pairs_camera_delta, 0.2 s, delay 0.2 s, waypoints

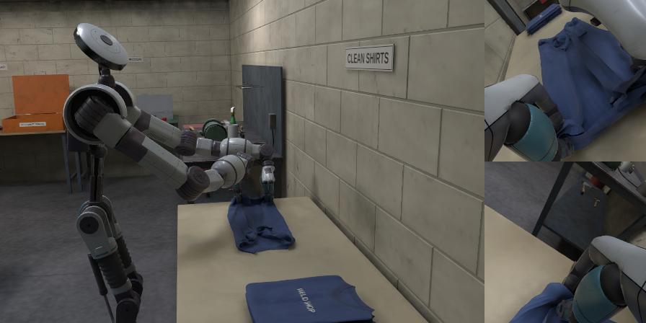R -22 204 2467, 3 99 14, -13 -14 98, 1, tips 20 46 152, 28 68 154, 6 68 154. L 135 195 2487, 4 98 19, -13 -18 97, 0, tips 20 -48 151, 25 -70 154, 6 -67 152. Base. Camera 774, -3 -98 -22

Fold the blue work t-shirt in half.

R: position x=-1 y=-25 z=-20 rotation rx=-2.5 ry=+0.1 rz=+0.2 grip=-1 thumb thumb_x=+6 thumb_y=+32 thumb_z=-14 index index_x=+1 index_y=-22 index_z=-10 middle middle_x=+1 middle_y=-11 middle_z=-5 | L: position x=+0 y=-25 z=-19 rotation rx=-0.9 ry=-0.4 rz=-0.3 grip=-1 thumb thumb_x=+6 thumb_y=-30 thumb_z=-13 index index_x=+4 index_y=+23 index_z=-10 middle middle_x=+0 middle_y=+7 middle_z=-3 | base forward=+0 left=+0 turn_left=+0.0
